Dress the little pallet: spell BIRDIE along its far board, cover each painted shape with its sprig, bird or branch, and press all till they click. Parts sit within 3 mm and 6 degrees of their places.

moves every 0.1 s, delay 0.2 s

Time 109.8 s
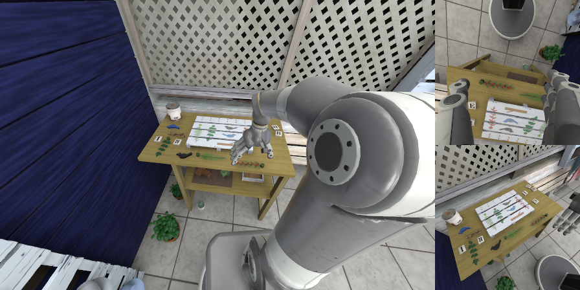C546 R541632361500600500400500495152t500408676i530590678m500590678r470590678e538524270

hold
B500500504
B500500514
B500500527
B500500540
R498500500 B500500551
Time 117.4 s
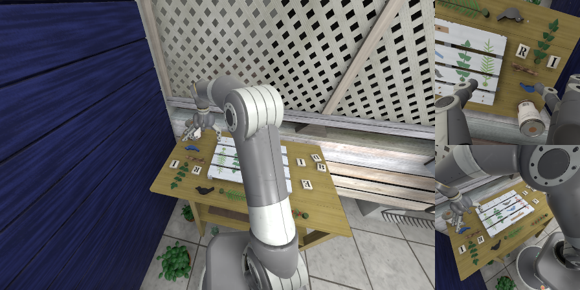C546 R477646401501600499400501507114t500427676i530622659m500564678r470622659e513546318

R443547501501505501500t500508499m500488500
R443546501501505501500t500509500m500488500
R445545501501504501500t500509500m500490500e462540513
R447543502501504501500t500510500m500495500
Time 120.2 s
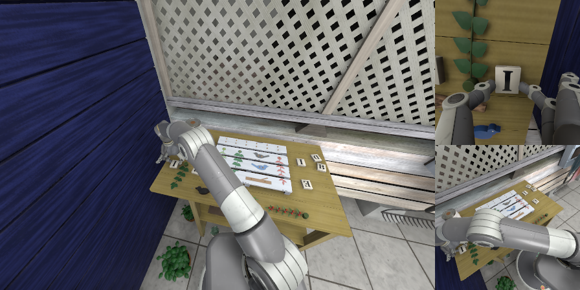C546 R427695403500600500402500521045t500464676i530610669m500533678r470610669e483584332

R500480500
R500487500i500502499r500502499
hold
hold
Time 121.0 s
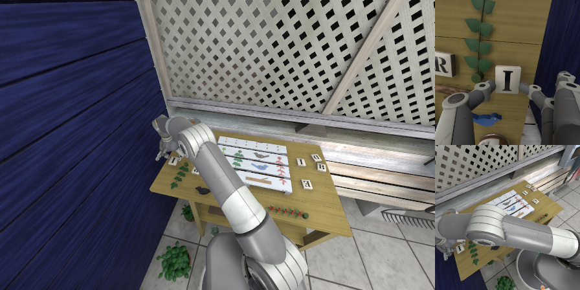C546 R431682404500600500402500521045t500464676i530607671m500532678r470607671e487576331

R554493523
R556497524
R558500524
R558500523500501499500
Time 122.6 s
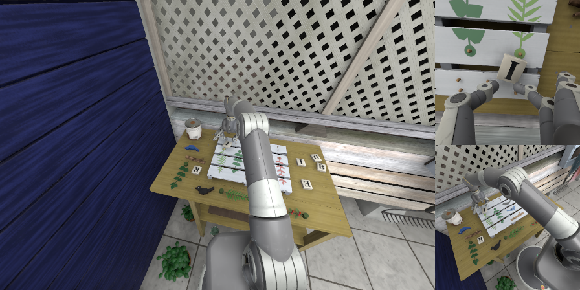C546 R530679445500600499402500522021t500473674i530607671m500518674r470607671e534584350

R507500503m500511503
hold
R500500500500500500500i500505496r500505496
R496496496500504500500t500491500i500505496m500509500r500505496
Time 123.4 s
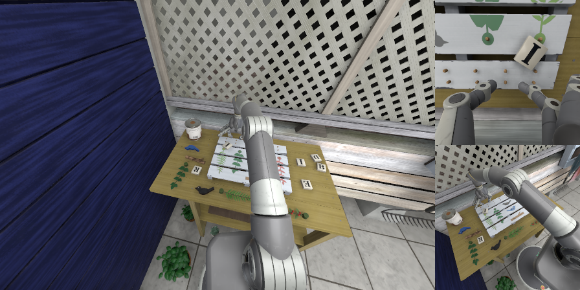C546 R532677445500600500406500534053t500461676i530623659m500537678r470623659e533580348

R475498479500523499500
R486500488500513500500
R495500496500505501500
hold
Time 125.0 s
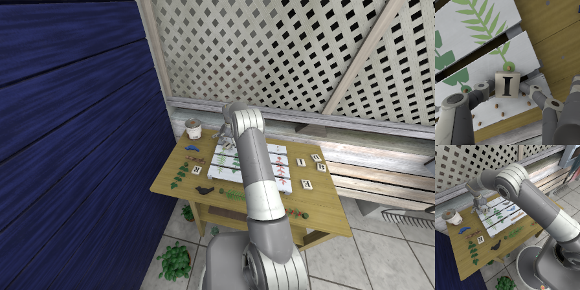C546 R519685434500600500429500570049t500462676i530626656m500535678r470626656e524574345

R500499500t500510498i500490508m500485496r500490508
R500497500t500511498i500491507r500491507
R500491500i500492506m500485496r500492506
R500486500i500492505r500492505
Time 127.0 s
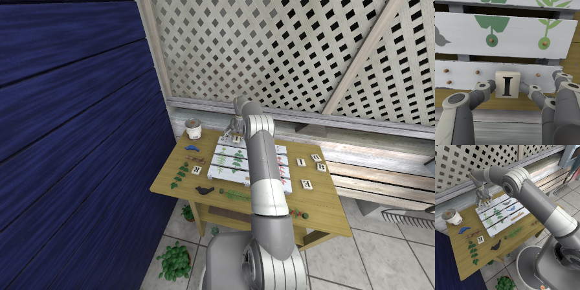C546 R536679445500600500403500523045t500465676i530599675m500533678r470599675e537582350

hold
R499503500
R499506500
R500509501
R500509500
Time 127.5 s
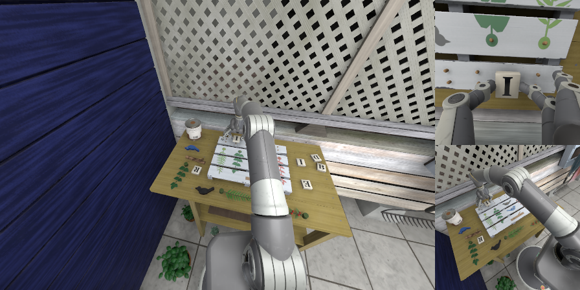C546 R535680445500600500403500523045t500465676i530599675m500533678r470599675e536583350

R500509500
R500508500
R500505500
hold
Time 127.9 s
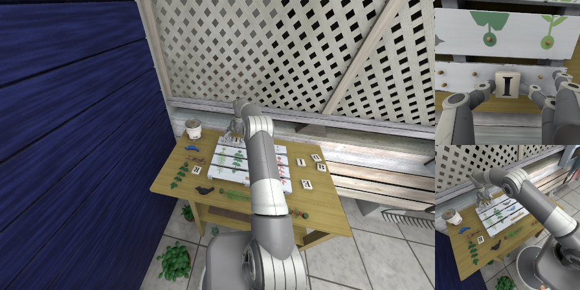C546 R535684445500600500403500523045t500465676i530599675m500533678r470599675e536585351

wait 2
R500500500
R500501500t500505499m500492499
Rt500499500m500499500
Rt500498500m500501500
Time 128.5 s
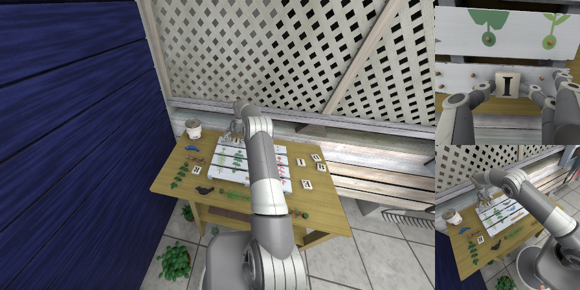C546 R535685445500600500403500523045t500465676i530599675m500533678r470599675e536585351

Rt500497500m500502500
R500499500t500496500m500504500
hold
R500494500i500505497m500503500r500505497
R500487499i500514491m500502500r500514491
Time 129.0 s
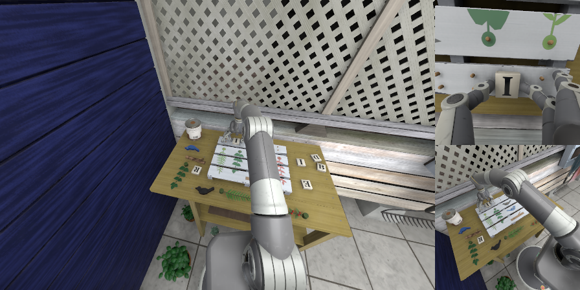C546 R535685445500600500403500523052t500461676i530599675m500536678r470599675e536585351

R495485501i500515491r500515491
R486490503i500515490m500501500r500515490
R479496505i500513490r500513490
R477501505i500507494r500507494
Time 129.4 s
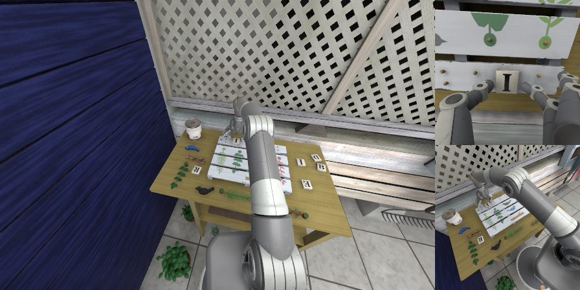C545 R532680446500600500403500523055t500460676i530615666m500538678r470615666e535584351

R483506504i500505496r500505496
R493509502i500505496r500505496
R499512500
R501514500t500499500i500504496r500504496
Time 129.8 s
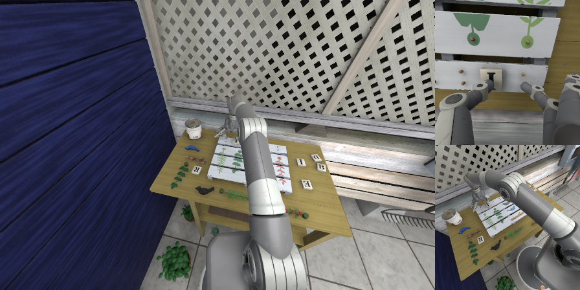C546 R526681447500600500403500523056t500460676i530620661m500538678r470620661e531588352

R500517500i500503497r500503497
Rt500498501i500502498r500502498
hold
Rt500498502
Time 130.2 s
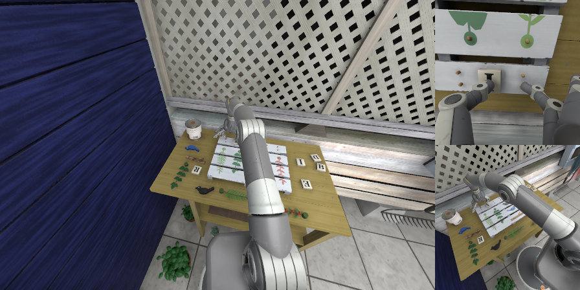C545 R526682448502600500403502523055t500460674i530624657m500538678r470624657e530589353

Rt500497502
R500506500
R500489500t500497503
R505478499500503503500t500492502m500504500
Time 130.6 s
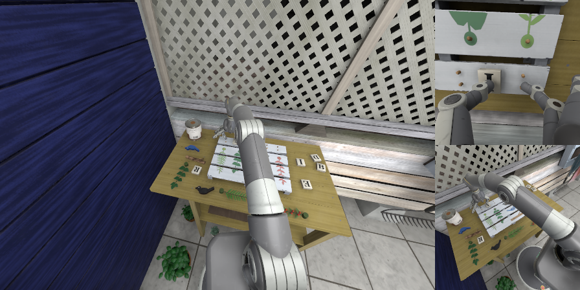C545 R526682448503600500403503523055t500460675i530624657m500538678r470624657e530589353

R514476497501509502500t500496500
R527487494500519501500t500498499
R542496493500531501500
R553500490500539501500
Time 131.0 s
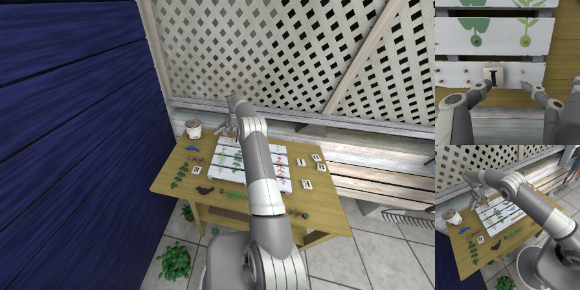C545 R530674447501600500406501533064t500454677i530624657m500541678r470624657e534583350

R558499488500542500500
R558500487500543500500
R558501488500543500500
R558500488500543500500
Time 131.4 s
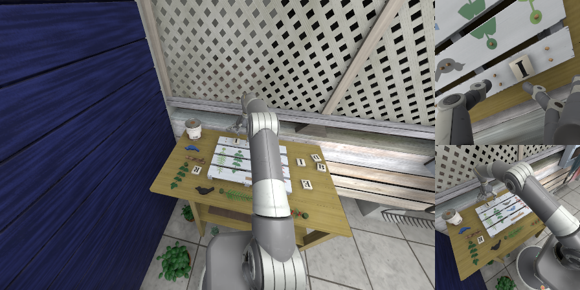C545 R553674442500600500441500581064t500455676i530624657m500542678r470624657e542577348

R559499489500544500500
R558500488500543500500
R558500488500543500500
R558500488500543500500
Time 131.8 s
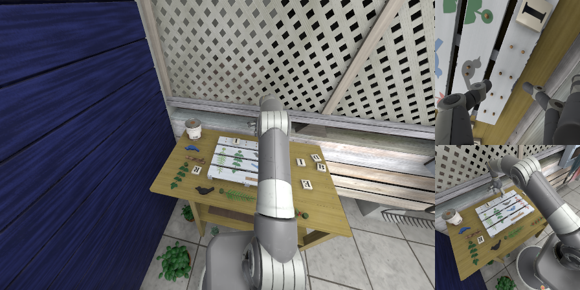C546 R579674437500600500506500600064t500455676i530624657m500542678r470624657e551577347

R558500488500543500500e519514502
R556500489500542499500
R554500489500541499500
R545500491500534500500
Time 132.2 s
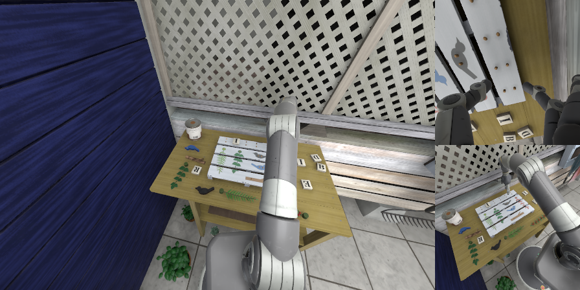C546 R605674431500600500567500574064t500455676i530624657m500542678r470624657e560583347

R531501494500522500500
R517501497500512499500
hold
R500499500
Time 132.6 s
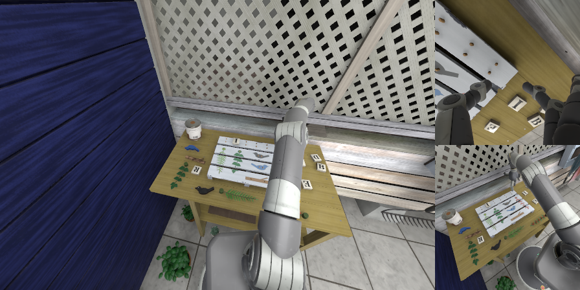C546 R623674427499600500593501537064t500455676i530624657m500542678r470624657e568589347

hold
R500500500500500500500
B502500496
B508500483
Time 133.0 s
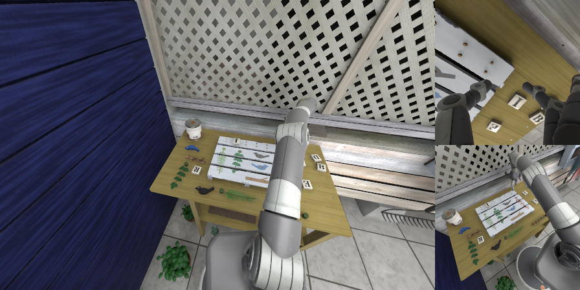C546 R624674427500600500594500535064t500455676i530624657m500542678r470624657e568589347

R501500500 B515500465
B522499450
R502501500 B526499441
R502501499 B527499440
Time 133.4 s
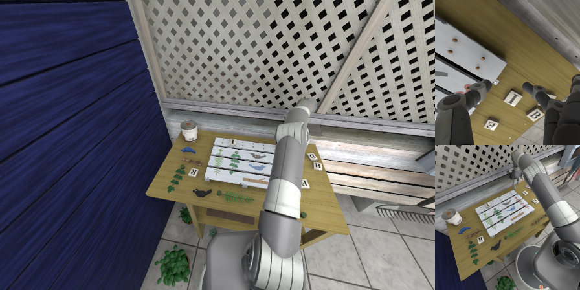C546 R624674427500600500594500535064t500455676i530624657m500542678r470624657e568589347

B525499444
B521499453
R499499500 B514499468
B506500486
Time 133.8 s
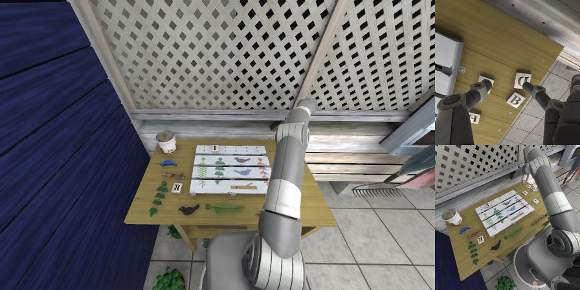C546 R624674427500600500594500535064t500455676i530624657m500542678r470624657e568589346

R497498500
hold
hold
hold
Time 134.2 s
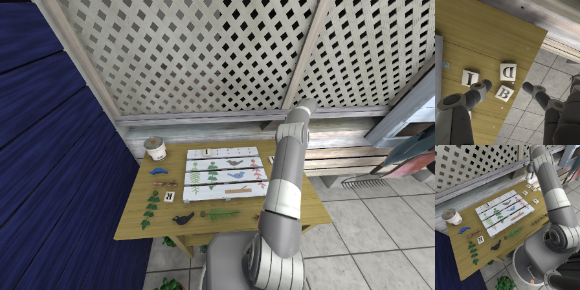C545 R624674427500600500594500535064t500455676i530624657m500542678r470624657e568589347

hold
hold
R501511499
R502523499
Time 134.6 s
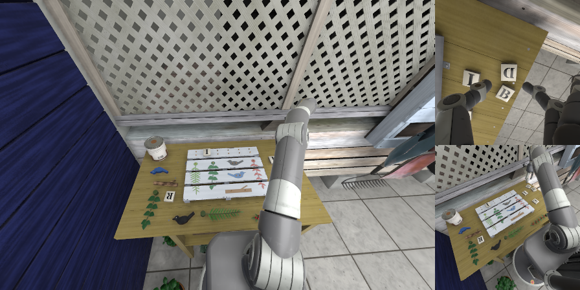C546 R624674427500600500594500535064t500455676i530624657m500542678r470624657e568589347

R502527499
R502524499
R501514499
R500504500
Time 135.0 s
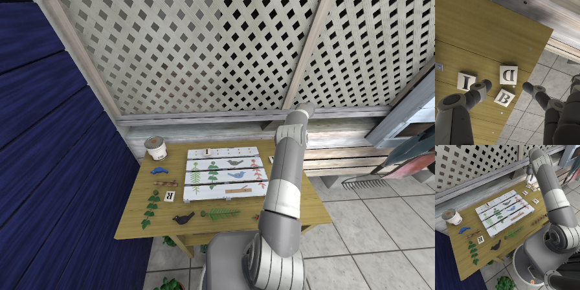C546 R624685427500600499594500535064t500455676i530624657m500542678r470624657e569594348

hold
hold
R501507500500499500500m500499500
R502515500500498500500t500504499i500499501m500495499r500499501
R501519501t500502500i500501500m500499500r500501500
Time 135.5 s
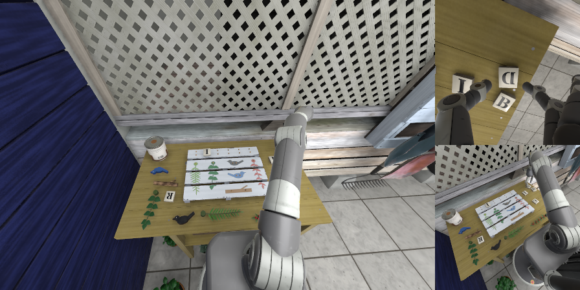C546 R625686427500600500594500535064t500455676i530624657m500542678r470624657e570595348

R500518501t500504499i500499501m500495499r500499501
R500514499t500503500i500500499m500497500r500500499
R501509499t500511500m500490500
R500504500t500502500i500502498m500497500r500502498
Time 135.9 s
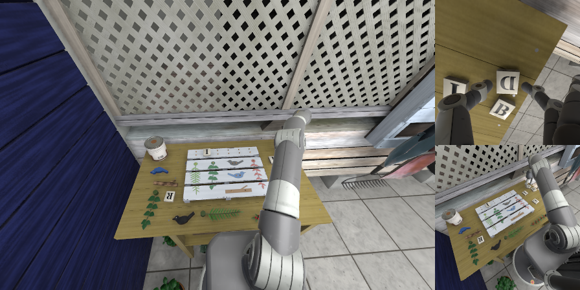C546 R625695427500600499593500537057t500458675i530623659m500538677r470623659e570599349

R500501500t500506499i500501500m500491498r500501500
Rt500501500i500504496m500498500r500504496
Rt500505499i500502498m500493499r500502498
R500499500t500509499i500495504m500489498r500495504
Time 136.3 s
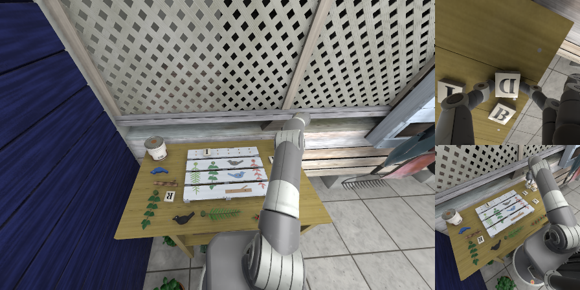C546 R625696427500600500593500537047t500462675i530621660m500533677r470621660e571600349

R500497500t500510498i500492506m500486496r500492506
R500491500t500510498
R500486500i500492506m500485496r500492506
R500481500i500492505m500486497r500492505
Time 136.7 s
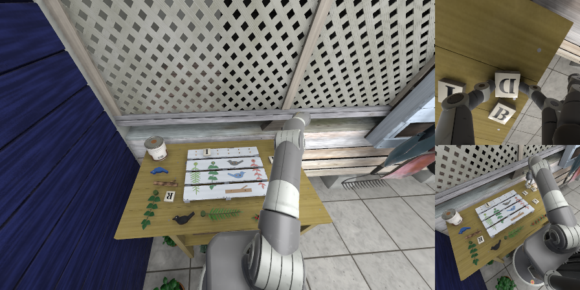C546 R625694427500600500593500537045t500464675i530615664m500532677r470615664e570599349

R500480500i500492505r500492505
R499487500i500492505r500492505
Ri500492505r500492505
Ri500492505r500492505
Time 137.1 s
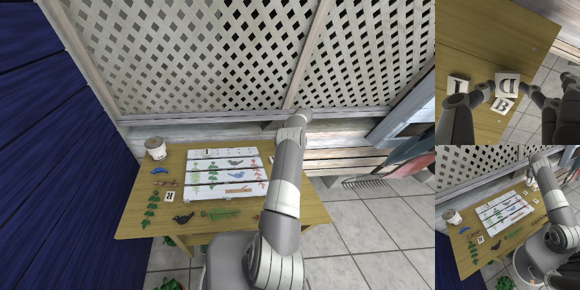C546 R625687427500600500593500537045t500464675i530608669m500532678r470608669e570595348

Ri500492504r500492504
R499498499500499500500
R491490499500493500500
R480481499500485500500i500497501r500497501
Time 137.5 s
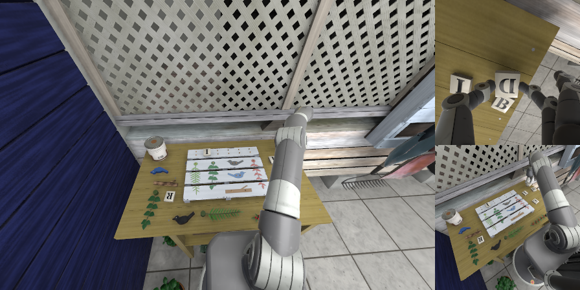C546 R625687427500600500593500537045t500464675i530599675m500532678r470599675e570594348

R463478498500472500500
R448482496500460500500
R440490496499455500500
R437496496499453500500
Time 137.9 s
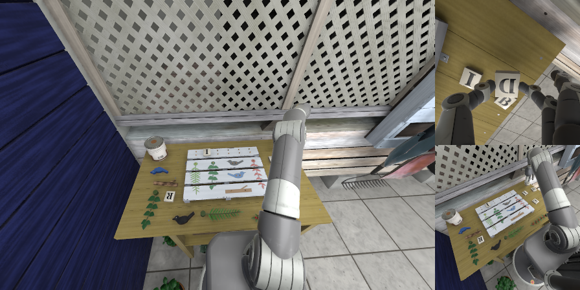C546 R609678426500600500570500572045t500464675i530595676m500532678r470595676e560579345

R437500496499452500500
R438500496499451500500
R438499495499452501500
R438499495499452501500
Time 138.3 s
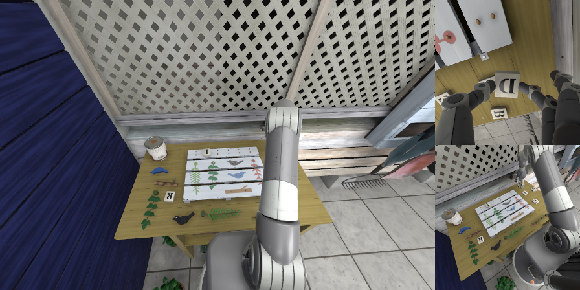C546 R581678424501600500502500600045t500464675i530595676m500532678r470595676e549567341

R438500496500452500500
R438500496500453500500
R437500496499452501500
R438500496499452501500
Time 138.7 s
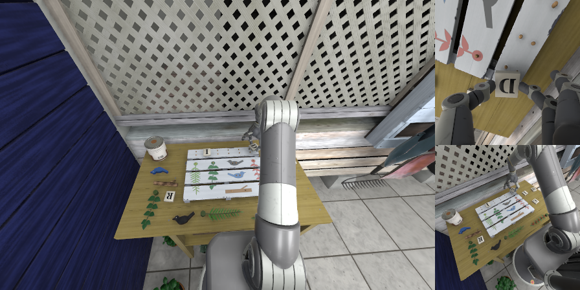C546 R553678422501600500433500574045t500464675i530595676m500532678r470595676e542560337

R440502496500454500500e483498499
R445503497500458500500
R458506497500469501500
R475509498500481501500
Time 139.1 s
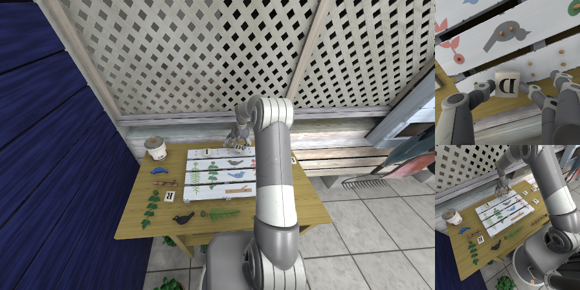C546 R529678421501600500402501520045t500464675i530595676m500532678r470595676e535559336

R489510499500491501500
R497511500
R500511500
R501509500
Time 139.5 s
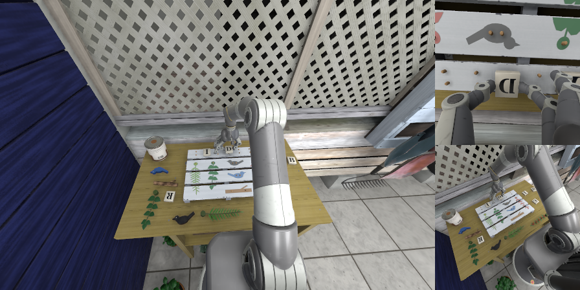C546 R519682420500600500400500493045t500464675i530595676m500532678r470595676e534562338

R501505499500500500500
hold
hold
hold
